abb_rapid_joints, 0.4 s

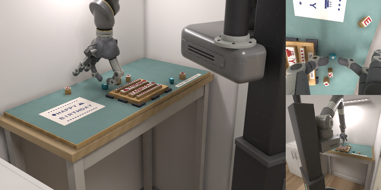R joints -28 48 2 106 -10 25 -3, 536 265 908, 7 4 -100, 87 48 8, 25, tips 0 -26 158, 30 122 159, 0 23 160, -30 122 159. Torso joints 902. Base. Camera -675 661 1387, 84 -38 -39, -42 -91 -1
MoveAbsJ [-27.8,47.7,1.6,105.9,-10.0,25.4,-3.2], vmax, fine, tool0;
g_MoveTo 25.3;
Set_thumb [0.0,-25.6,157.7];
Set_index [30.3,122.0,159.5];
Set_middle [0.0,23.0,160.3];
Set_ring [-30.3,122.4,159.1];
Set_torso [901.7];
Set_base [0.0,0.0,0.0];

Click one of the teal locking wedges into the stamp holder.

MoveAbsJ [-27.8,49.3,1.5,105.7,-9.4,23.3,-2.3], vmax, fine, tool0;
g_MoveTo 15.3;
Set_thumb [0.0,-21.1,157.7];
Set_index [30.3,125.3,156.2];
Set_middle [0.0,18.0,160.3];
Set_ring [-30.3,125.1,156.5];
